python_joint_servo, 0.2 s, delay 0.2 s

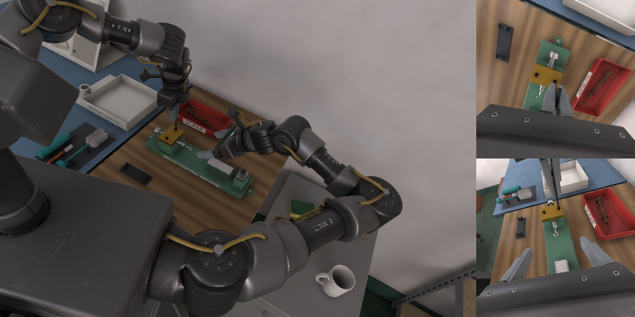R joints 79 55 -78 119 -46 5 -99, 506 -149 127, 21 74 -64, 96 -28 0, 93. L joints 119 -10 -128 73 -56 39 -103, 570 -10 141, 0 1 -100, 99 -15 0, 5. Torso joints 647. Base. Camera -79 -260 790, 64 2 -76, 21 -96 16
right.servo_j([1.376, 0.952, -1.364, 2.083, -0.809, 0.080, -1.735])
right.gripper.move(0.093)
left.servo_j([2.073, -0.181, -2.229, 1.280, -0.977, 0.673, -1.792])
left.gripper.move(0.005)
torso.move(0.647)
base.move(0.000, 0.000, 0.000)

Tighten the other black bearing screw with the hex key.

right.servo_j([1.376, 0.953, -1.364, 2.084, -0.809, 0.081, -1.736])
left.servo_j([2.098, -0.202, -2.297, 1.282, -0.876, 0.708, -2.662])
left.gripper.move(0.000)
